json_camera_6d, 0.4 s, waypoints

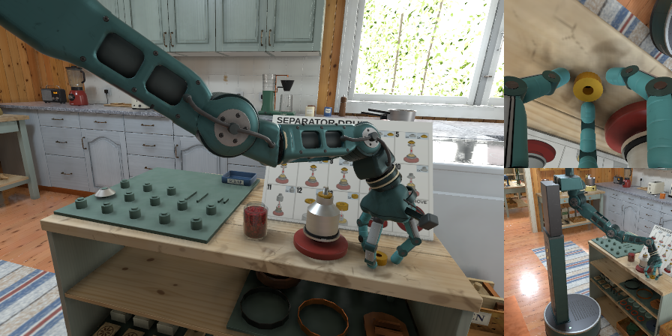R 262 180 574, -3 96 27, -98 -9 20, 47, tips 0 -32 152, 28 16 152, -27 16 152. Base. Camera 340, 3 -96 -28
{"arm": {"position": [0.262, 0.180, 0.574], "rotation": [-0.219, 0.261, -0.940, -0.975, -0.089, 0.203], "gripper": 0.047, "thumb": [0.000, -0.032, 0.152], "index": [0.028, 0.016, 0.152], "middle": [-0.027, 0.016, 0.152]}, "base": [0.000, 0.000, 0.000]}

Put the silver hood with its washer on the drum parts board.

{"arm": {"position": [0.263, 0.166, 0.570], "rotation": [-0.219, 0.260, -0.940, -0.975, -0.089, 0.203], "gripper": 0.050, "thumb": [0.000, -0.033, 0.152], "index": [0.028, 0.016, 0.152], "middle": [-0.029, 0.017, 0.153]}, "base": [0.000, 0.000, 0.000]}
